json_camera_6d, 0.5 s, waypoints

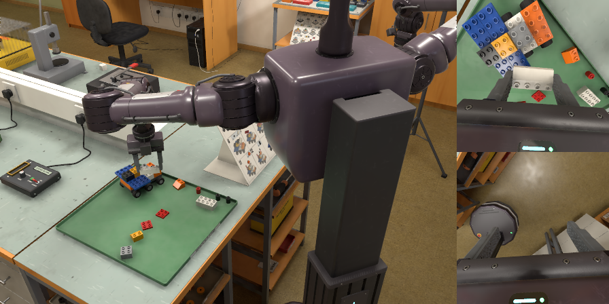R 579 -245 1496, 3 82 57, 95 -20 25, 110. L -260 49 1437, 2 82 57, 99 -10 11, 62. Base. Camera 970, -3 -82 -57
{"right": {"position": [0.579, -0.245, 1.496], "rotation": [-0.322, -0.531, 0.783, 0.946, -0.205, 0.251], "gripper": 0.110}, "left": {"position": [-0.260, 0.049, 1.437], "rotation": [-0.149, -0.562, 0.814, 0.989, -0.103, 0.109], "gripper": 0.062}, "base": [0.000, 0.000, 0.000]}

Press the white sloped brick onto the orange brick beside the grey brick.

{"right": {"position": [0.578, -0.245, 1.496], "rotation": [-0.322, -0.533, 0.782, 0.946, -0.204, 0.251], "gripper": 0.110}, "left": {"position": [-0.271, 0.005, 1.489], "rotation": [0.646, -0.449, 0.617, 0.763, 0.354, -0.542], "gripper": 0.052}, "base": [0.000, 0.000, -0.001]}
